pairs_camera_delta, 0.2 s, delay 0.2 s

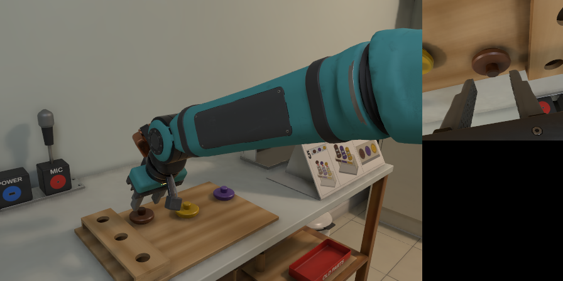R -147 137 743, -38 64 67, -77 18 -61, 42. Camera 1249, 2 -95 -31

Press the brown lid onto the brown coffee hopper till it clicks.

position x=-15 y=+19 z=+23 rotation rx=+0.1 ry=+0.0 rz=+0.1
